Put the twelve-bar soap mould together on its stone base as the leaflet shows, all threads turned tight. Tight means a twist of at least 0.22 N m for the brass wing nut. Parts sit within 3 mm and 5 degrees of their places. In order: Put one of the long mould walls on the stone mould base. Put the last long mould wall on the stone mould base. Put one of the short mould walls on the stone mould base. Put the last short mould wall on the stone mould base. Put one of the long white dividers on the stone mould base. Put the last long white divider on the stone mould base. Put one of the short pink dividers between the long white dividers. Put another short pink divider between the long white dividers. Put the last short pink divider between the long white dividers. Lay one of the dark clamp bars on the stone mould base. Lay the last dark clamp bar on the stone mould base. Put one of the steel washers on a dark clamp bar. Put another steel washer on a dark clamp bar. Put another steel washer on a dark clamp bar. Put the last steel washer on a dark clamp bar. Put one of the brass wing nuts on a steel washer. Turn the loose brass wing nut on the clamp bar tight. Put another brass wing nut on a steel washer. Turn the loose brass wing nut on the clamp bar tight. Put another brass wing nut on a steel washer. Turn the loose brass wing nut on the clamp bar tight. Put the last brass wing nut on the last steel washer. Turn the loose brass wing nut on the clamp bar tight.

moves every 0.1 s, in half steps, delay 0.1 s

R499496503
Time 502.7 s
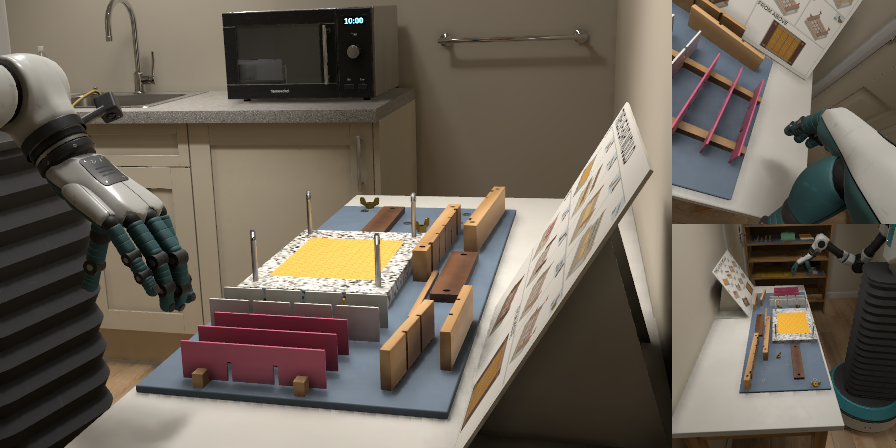C515 R445569458500600500589500455096t515488623i521606624m504606625r487607622l472604602e353556476

R499490503
R499476503e497480499
R501460502e497462499
R501444502e497448499
R500444504e497448499
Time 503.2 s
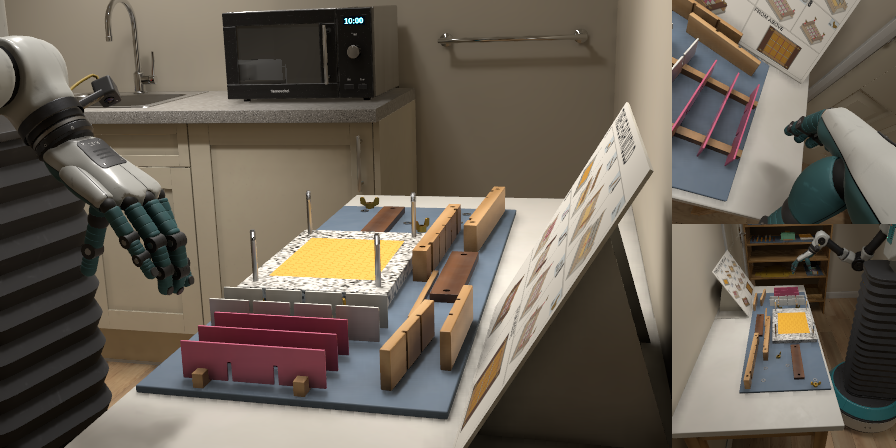C515 R446562458500600500589500455096t515488623i521606624m504606625r487607622l472604602e353550476

R498446505e496450500
R499450503e494452500
R499462503e492454501
R499478503e491466504
hold
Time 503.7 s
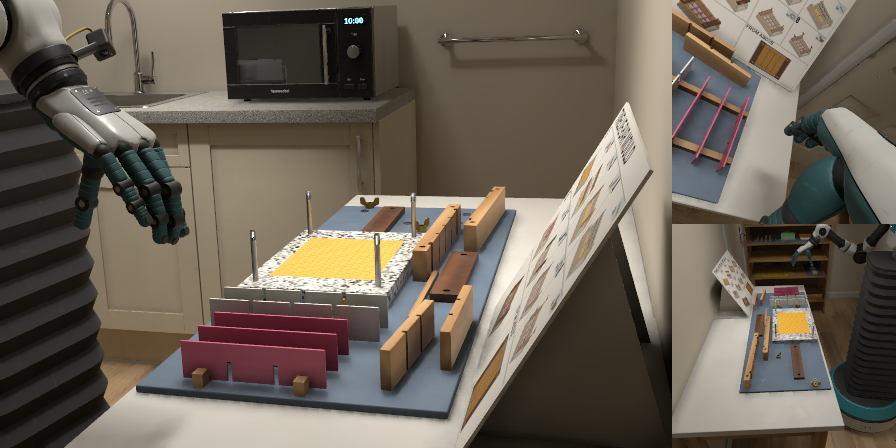C515 R445552458500600500589500455096t515488623i521606624m504606625r487607622l472604602e353538476

hold
hold
hold
hold
hold
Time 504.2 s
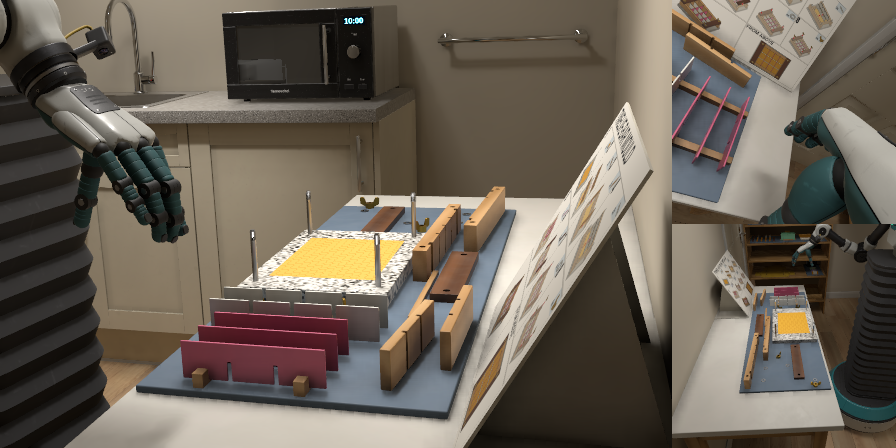C515 R445552458500600501589500455096t515488623i521606624m504606625r487607622l472604602e352538477

Rr500498500
Ri501500500m501500500r500475500l501490505
Ri502500500m502500500r501445484l504460505
Ri502500500r502442458l507438483
Rr502465448l506450456
Rr501489468l503478457
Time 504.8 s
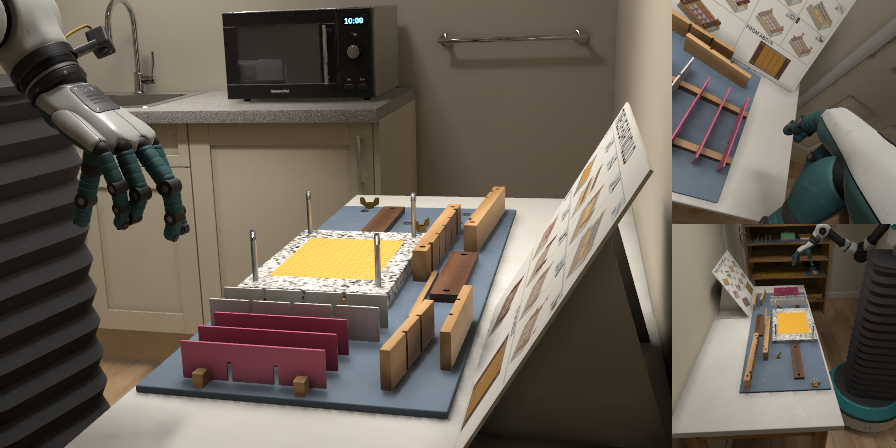C515 R445552458500600501589500455096t515488623i523605624m506606625r489544591l478548596e352538477

Rl500499478
Rr501500498l500501494
Rr501500498l501500498
R501496502501502497500r500500498l501500498
R503496503r500500498
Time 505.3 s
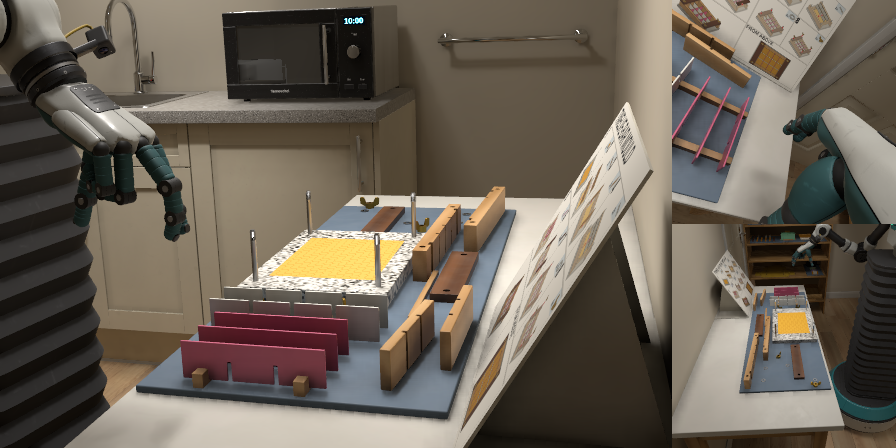C515 R445552458501600501589500455096t515488623i523606624m506606625r490540569l479538562e352538477

R508494503502502495500r500500498l500500499
R512492504505504492500r500500498l500500499
R517490504508506486500
R519490505511506483500
R522488507512506480500
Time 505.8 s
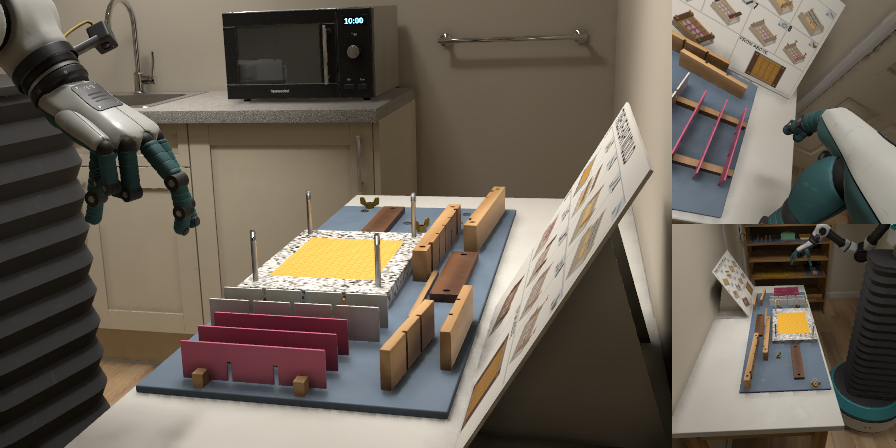C515 R449551459510599506587494451096t515488623i523606624m506606625r490540567l479539560e352538476

R524484506515508477500
R528480506518510474500
R530476505521512472500
R532472505524514469500
R533466502527514466500
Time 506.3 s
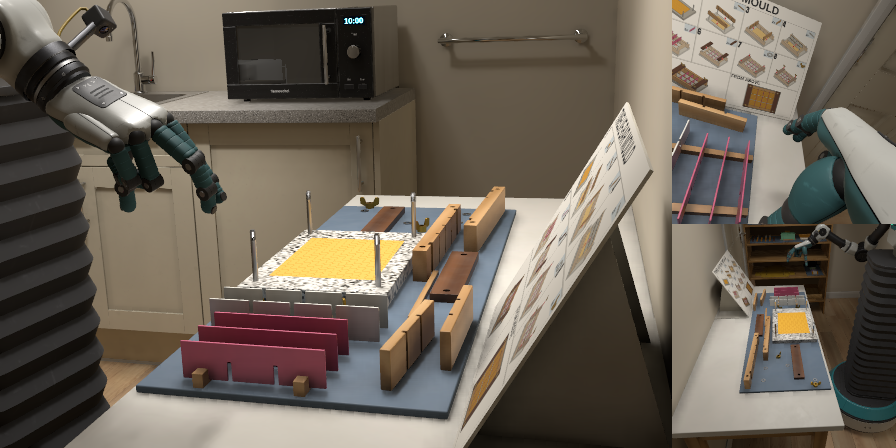C515 R456547460529594518581485443096t515488623i523606624m506606625r490540567l479539560e350538476

R532462500531516464500
R531456497534518461500
R528450494538518460500
R525444488542518458500
R520438479546520454500
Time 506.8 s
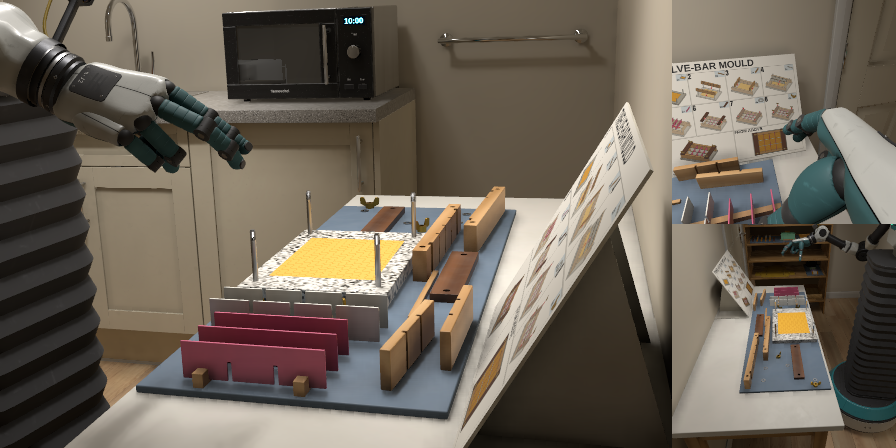C515 R466534459564567537564481426096t515488623i523606624m506606625r490540567l479539560e347537474

R514434471550522453500
R507432463552524452500
R501428452555524449500
R493426443558524445500
R485426433562524444500
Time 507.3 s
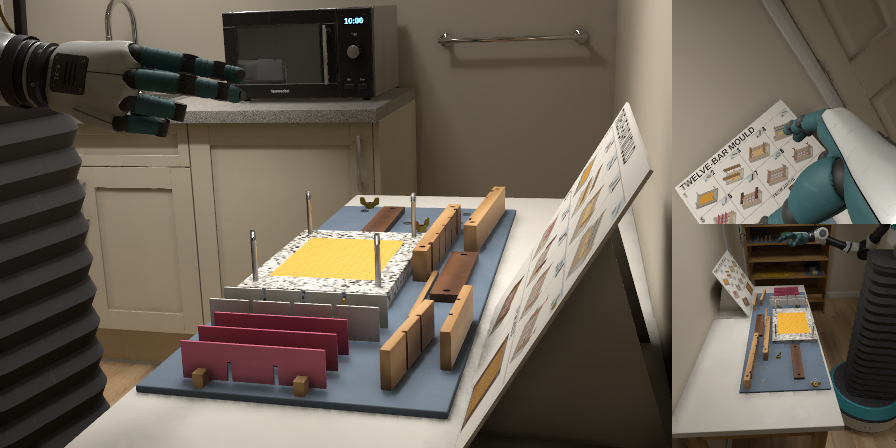C515 R468515448590513541542497409096t515488623i523606624m506606625r490540567l479539560e343536472

R477424423567524440500
R469426414577526434500
R462432403587526425500
R456446397595526418500
R449466391601526411500
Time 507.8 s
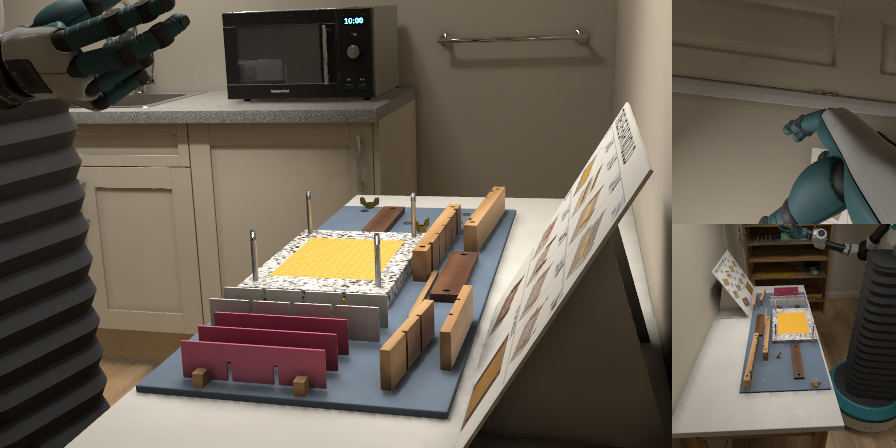C515 R459496423581442505533538414096t515488623i523606624m506606625r490540567l479539560e346538474

R442490390607526405500
R436512396606526399500
R435528411603526395500
R439536431596524394500
R447540452588522395500
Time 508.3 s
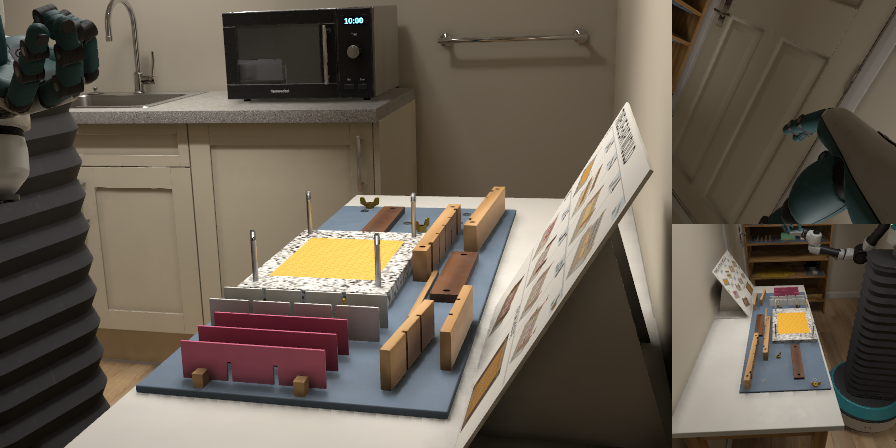C515 R441500396510430430565558451096t515488623i523606624m506606625r490540567l479539560e359540481

R458542469582522397500
R469546486577524399500
R483550500574526403500
R497552514570526409500
R508554527567526414500
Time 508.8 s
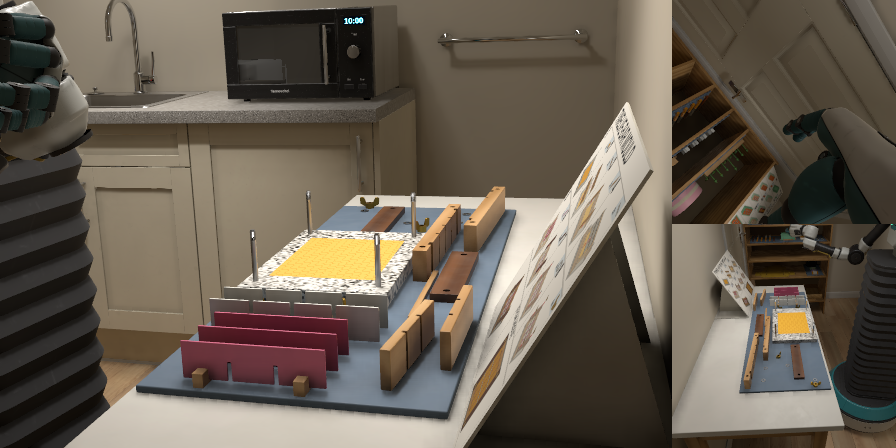C515 R432516391459503409590516460096t515488623i523606624m506606625r490540567l479539560e371537485

R517552538566528421500
R525550548563528426500
R532544554562528433500
R538540558560526440500
R542532559561524446500
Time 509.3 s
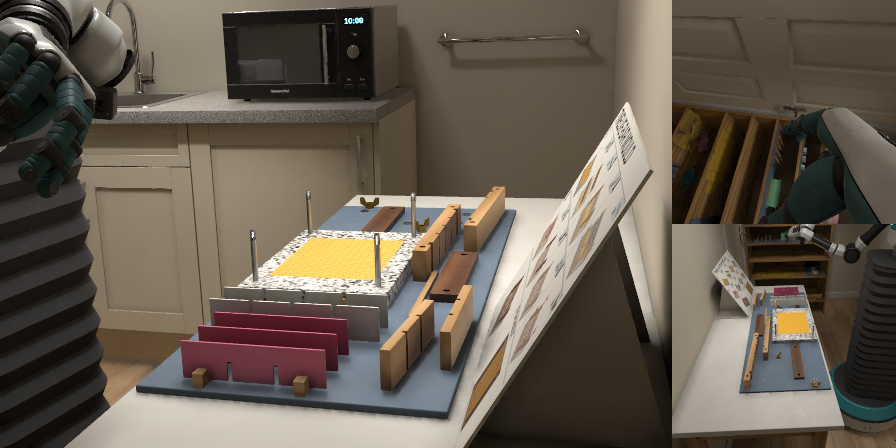C515 R439532403465572440579488440096t515488623i523606624m506606625r490540567l479539560e380534488

R543526554555520455500
R539520545548516464500
R535514534540512471500
R529508525536506477500
R524504517529502480500
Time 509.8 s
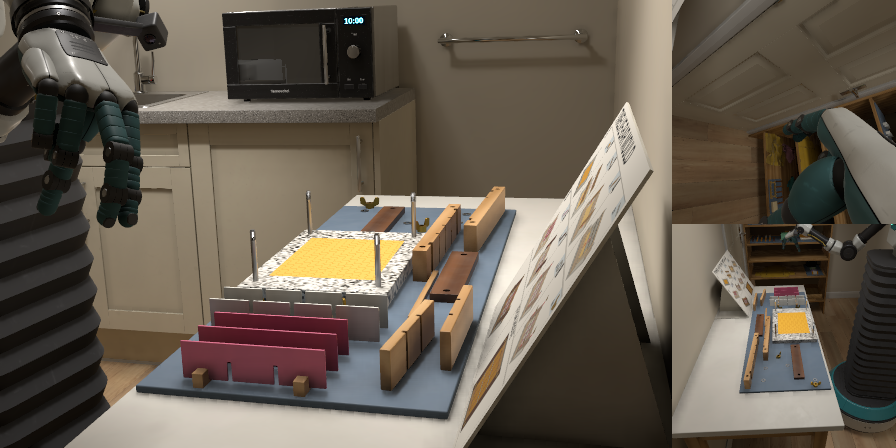C515 R450539414486597478567494426096t515488623i523606624m506606625r490540567l479539560e385530486

R519504510524502484500
R516502507518500486500
R512500504515500490500
R510500505513498490500
R508498503512498491500
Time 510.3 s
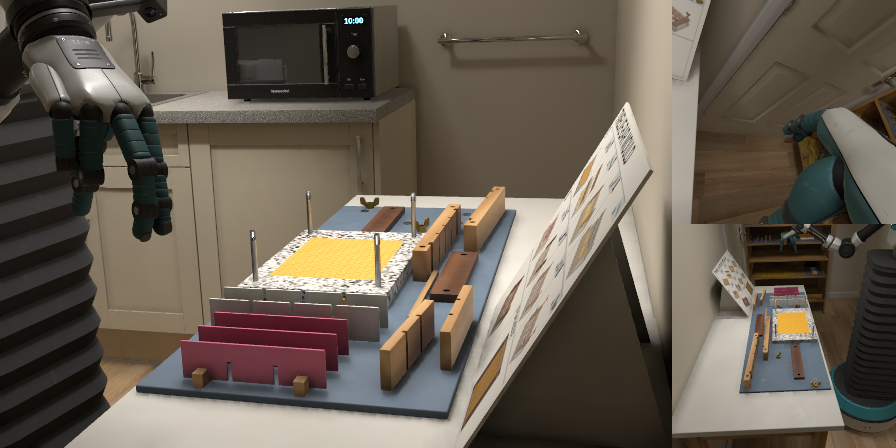C515 R454540416496600495566499425096t515488623i523606624m506606625r490540567l479539560e384527482

R505496502509500495500
R503496503505500496500
R503496503503500497500
hold
R499496503
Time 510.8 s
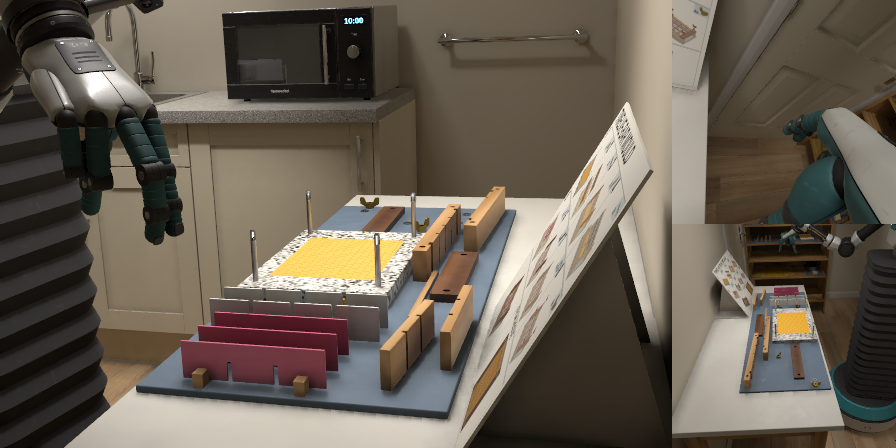C515 R456540416500600500567500425096t515488623i523606624m506606625r490540567l479539560e384527480

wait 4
R498494505
R498492507
hold
hold
hold
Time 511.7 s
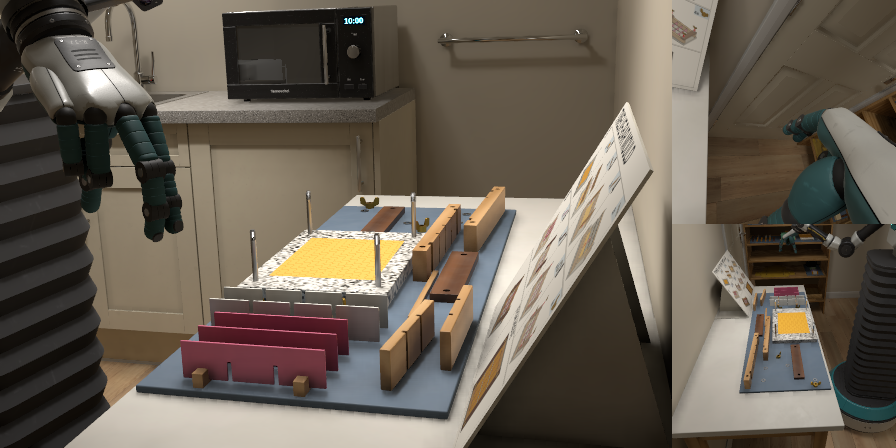C515 R455540417500600500567500425096t515488623i523606624m506606625r490540567l479539560e384527480

B500501501
B500507506
B500516513
B500527522
B500536530
B500545538
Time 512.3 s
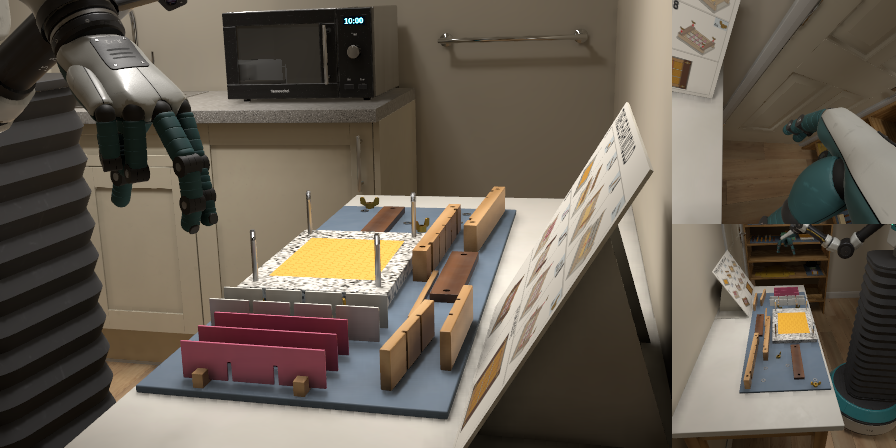C515 R466540429500600500570500429096t515488623i523606624m506606625r490540567l479539560e394527493

B499552543
B499558548
R496496500500500500500 B499561551
B498563553
B498565555
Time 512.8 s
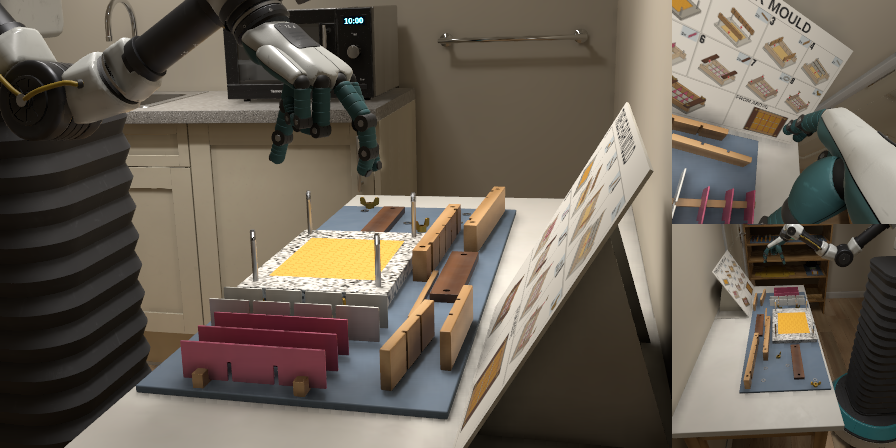C515 R500540480500600500582500443096t515488623i523606624m506606625r490540567l479539560e418527530

B498564554
B498563553
B498559549
B499553545
B500546539
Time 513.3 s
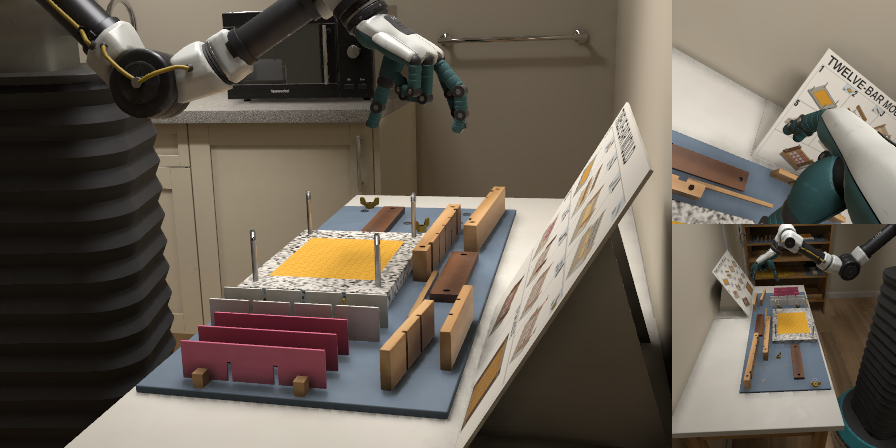C515 R526540542500600500592500460096t515488623i523606624m506606625r490540567l479539560e436527573

B500539533
B500529525
B500520517
B500510508
hold
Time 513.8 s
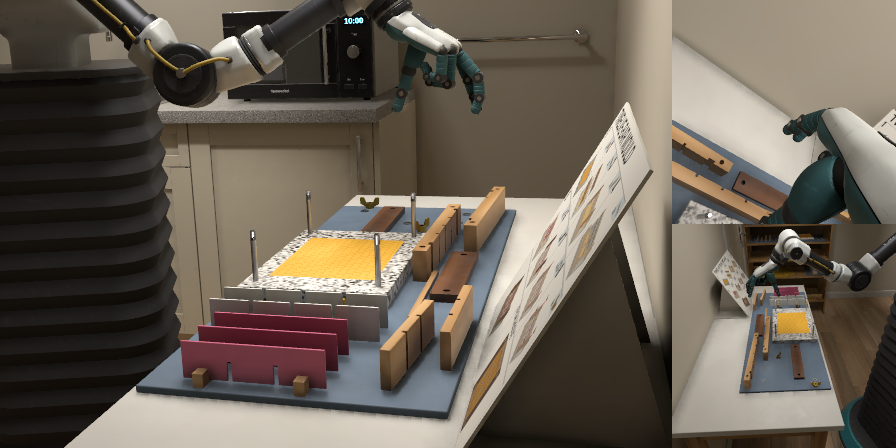C515 R535540575500600499595500470096t515488623i523606624m506606625r490540567l479539560e441527592

hold
hold
hold
hold
hold
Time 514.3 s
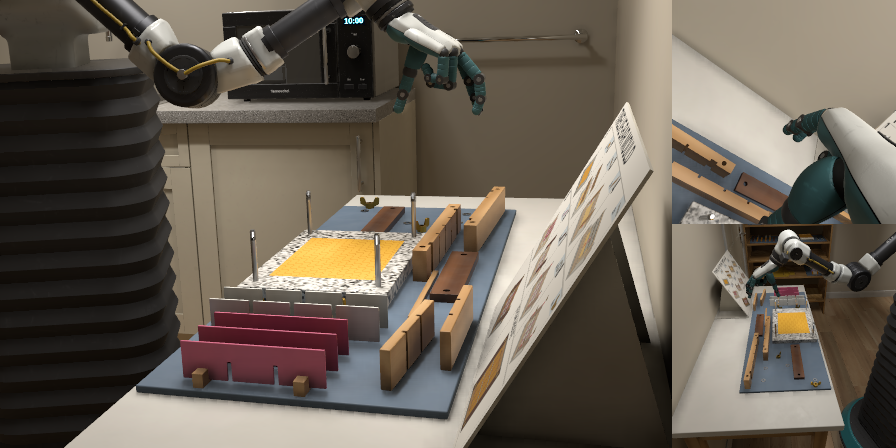C515 R535540573500600500595500470096t515488623i523606624m506606625r490540567l479539560e441527593

hold
hold
hold
B499497500
R497496503 B497491501
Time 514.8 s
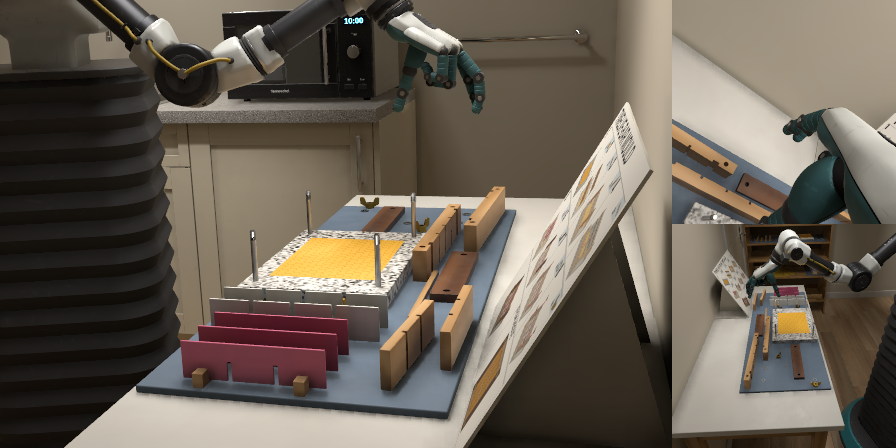C515 R535540574500600500595500470096t515488623i523606624m506606625r490540567l479539560e441527592

B496486501
B497488501
hold
hold
hold
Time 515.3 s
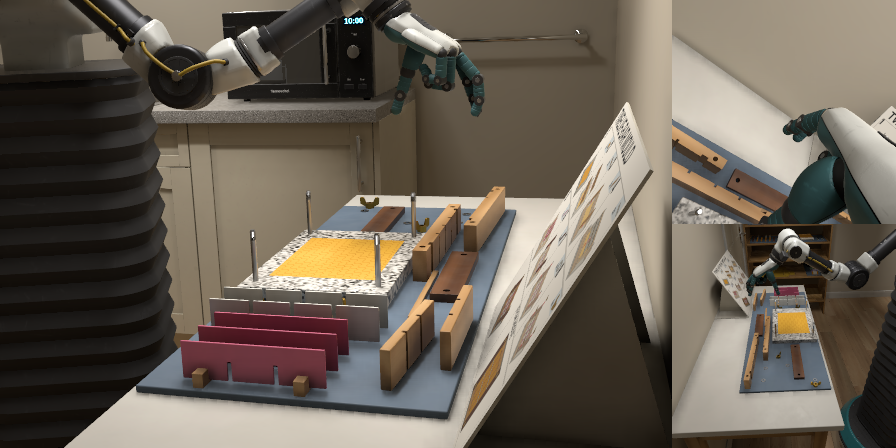C515 R533540568500600500595500470096t515488623i523606624m506606625r490540567l479539560e440527588

hold
hold
hold
hold
hold
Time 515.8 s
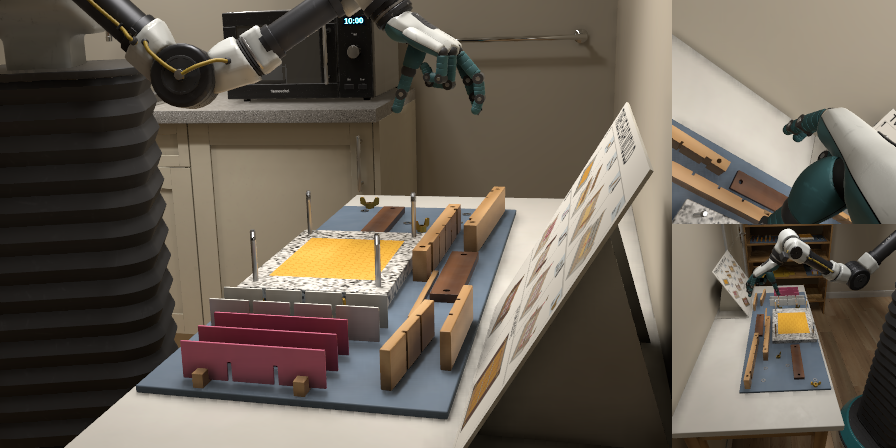C515 R534540570500600500595500470096t515488623i523606624m506606625r490540567l479539560e440527588

hold
hold
R497526503t500510501i500486501m500489500
R496558500t500512501i500485501m500488500
R494590500t500514501i500488500m500488500
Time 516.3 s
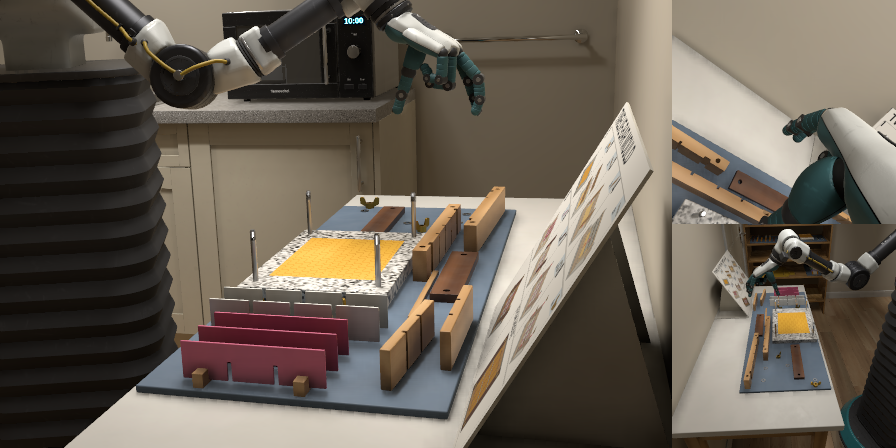C515 R534543570500600500595500470089t515494624i523596626m506600625r490540567l479539560e438529588

R496600500t500512500i501489500m500488500
R496608501t500512500i500488500m500488500
R496606501t500512500i500488500m500488500
R497588503t500511500i500489500m500488500
R494566502t500510500i500495500m500489500
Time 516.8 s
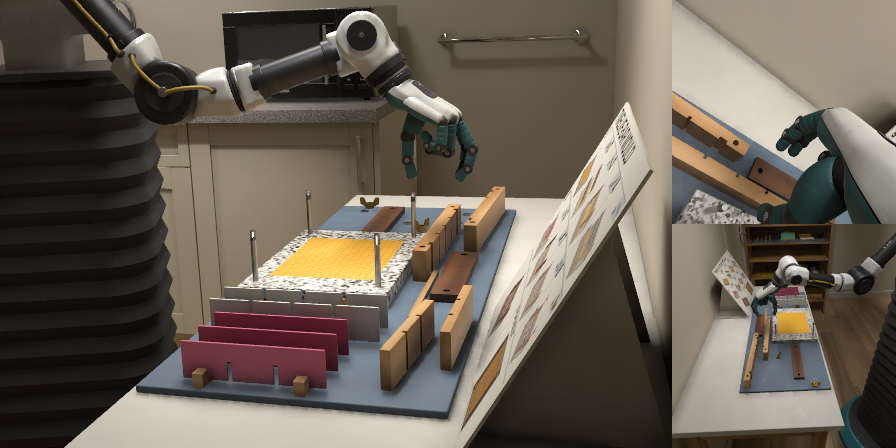C515 R533569569500600500595500470051t515513625i523577625m506581625r490540567l479539560e432534589

R496534501499498498500t500503500i500496500m500495500
R496512501t500503500m501497500
R499498503t500500499i500499500l500501499
Rt500508499i500496499m500495499r500501498l500501498
Rt500502500i500499500m500499500r500501500l500500499
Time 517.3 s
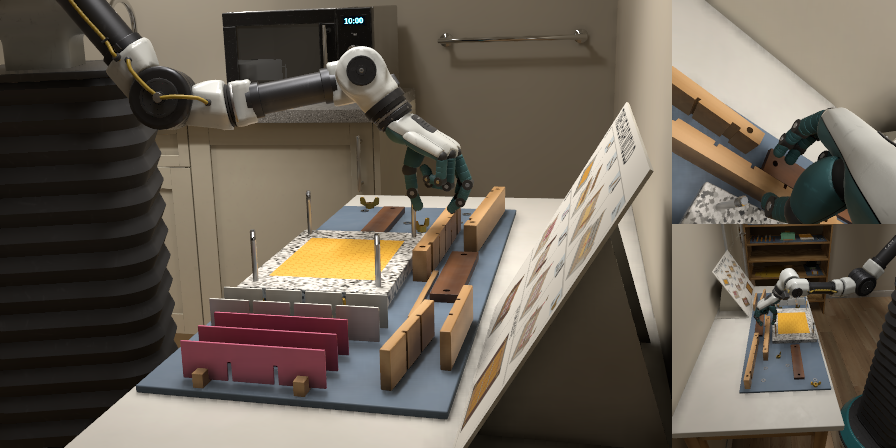C515 R533576570500600500596500471036t515520624i524572625m507572625r490540566l479539560e431535589

Rt500506499i500497499m500497499r500500499
Rt500498500i500501500m500502500r500500501l500500501
hold
Rt500497501i500502501
hold
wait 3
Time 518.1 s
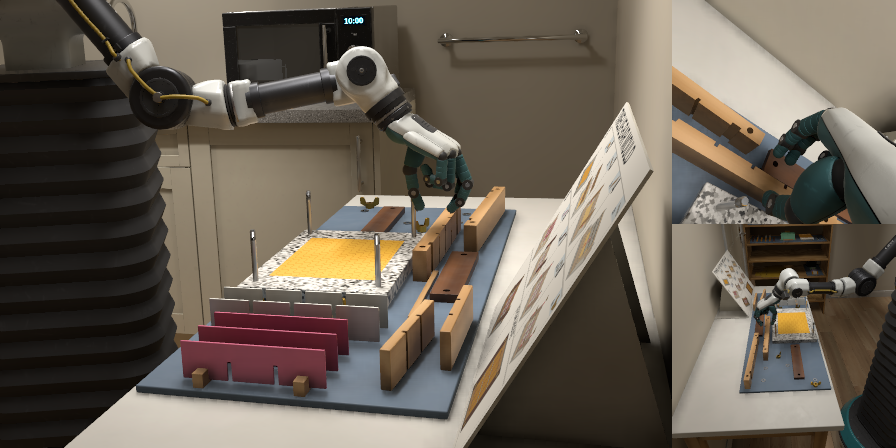C515 R533576570500600500596500471034t515522624i524571626m506571625r490540566l479539560e431535589

R498512501
R498530501t500503500i500497500m500497501
R496538501t500508499i500496499m500497500r500500499l500500499
R498534501t500503500i500498500l501500500
R498528501m500499500
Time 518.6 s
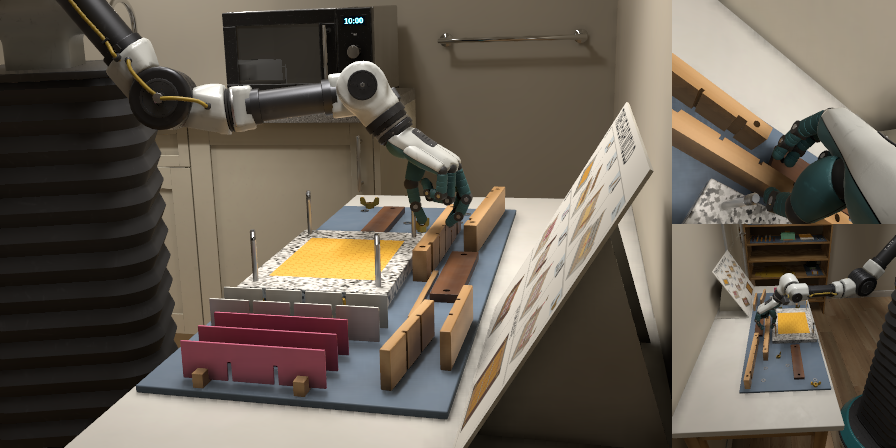C515 R533583569500600500596500471026t515527624i524568625m506569625r490540566l479539559e431535590

R496524501t500503500i500496500m500495500
R497516503t500504500i500494500
Rt500504500i500494500m500495500
Rt500504500i500495500m500495500
R498496501t500504500i500499500m500495500
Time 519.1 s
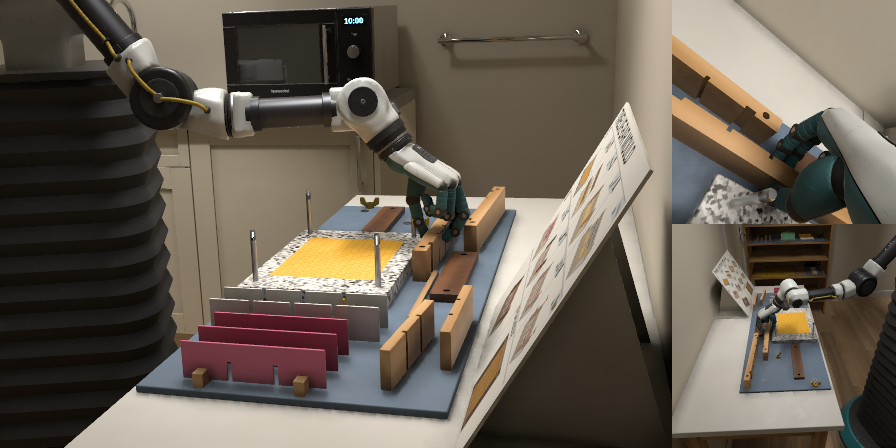C515 R533587570500600500596500471018t515530625i524563626m506563626r490540566l479539559e431535590

Rt500504499i500497499m500498499
Rt501515495i499492497m499494497r500500498l500500498
Rt502525490i498487495m499489494r500500497
Rt503527489i498486495m499488494r500500497l500500497
Rt503527489i497485495m500487494r500500497
R499486503r500500497l501500498
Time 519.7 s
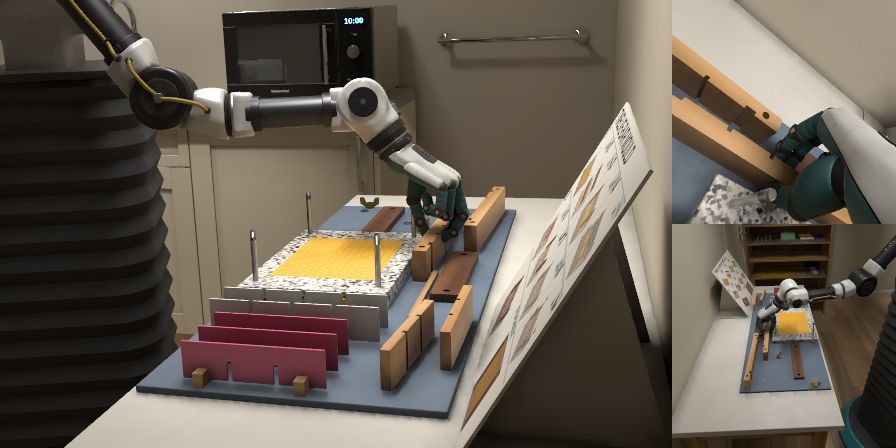C515 R533587569500600500596500471014t515532624i524561625m506562625r490540562l479539556e431535590

R499468503r500500497l501501498
R498442501r500500497l500501498
R498420501
R498404501r500501497l500500498
R499400503
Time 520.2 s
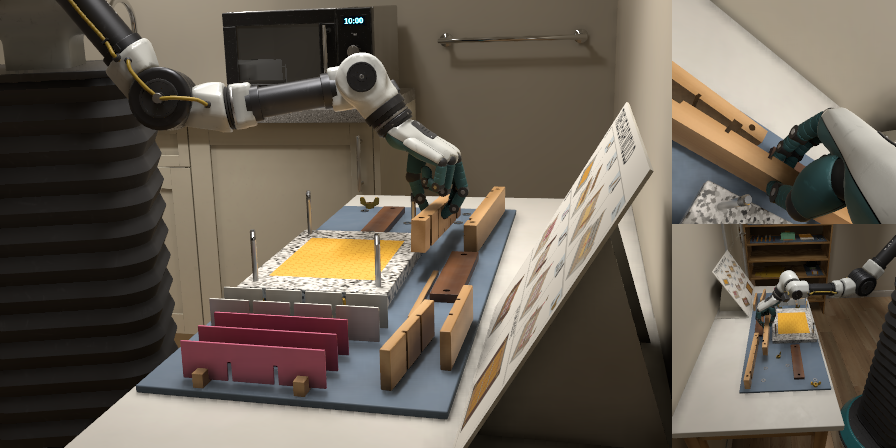C515 R533574569501600500596499471014t515532624i523561626m507561625r491540558l479540553e431535589

R499406503l500501498
R497424503501500502500
R498448501r499501499
R498474501
hold
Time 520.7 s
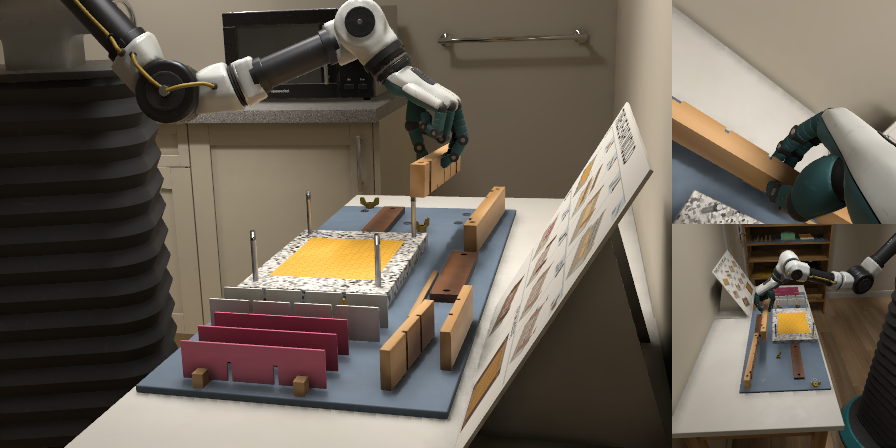C515 R533559569500600500596500471014t515532624i523561626m507561625r490542556l478541551e434532588

Rr500502499
hold
R492494501
R466494496
R435496487502500499500
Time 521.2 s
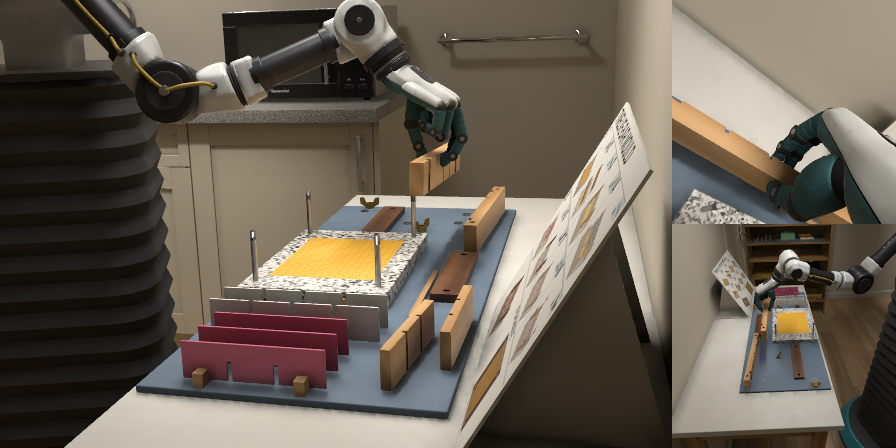C515 R531558569500600500596500471014t515532624i523561626m507561625r490543555l478541551e432533587

R407498481504498499500
R391496474503498497500
R382496473503498497500
R382498473504498499500
R383498475504498500500
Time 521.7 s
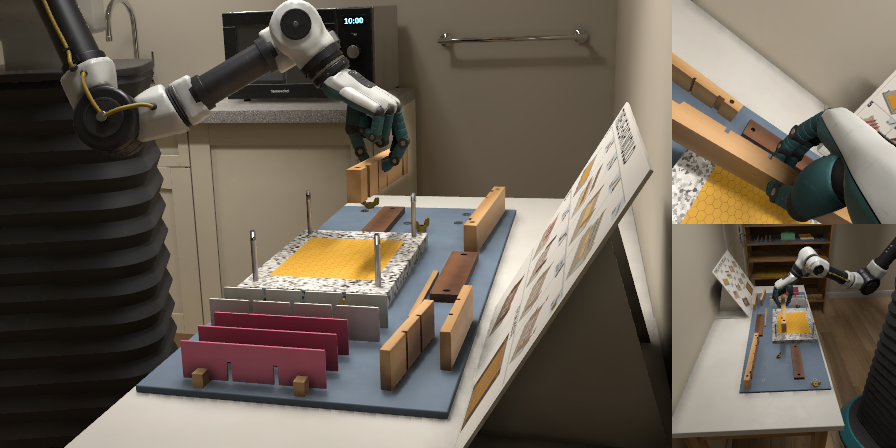C515 R505559563502600502596498472014t515532624i523561626m507561625r490543555l478541551e407542571

R385498476504498500500
R397496478504498499500
R409496482
R421500484504500499500
R437510488
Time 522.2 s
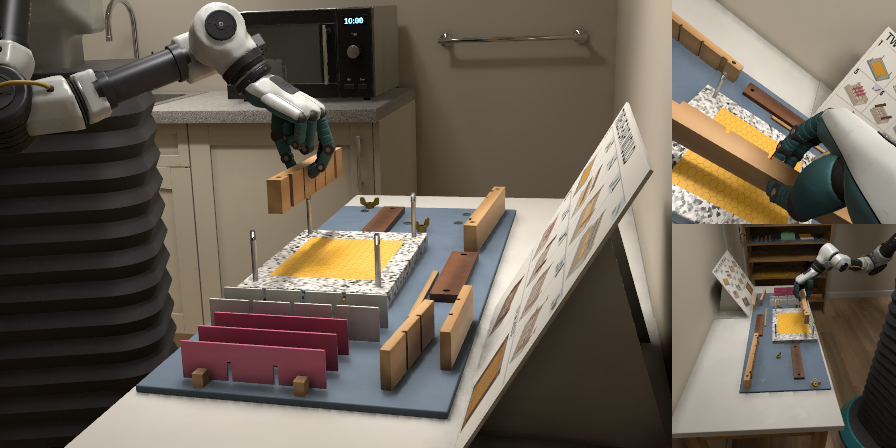C515 R481559557504600504596497473014t515532624i523561626m507561625r490543555l478541551e379526540

R453518495503498501500
R477514501
hold
hold
hold
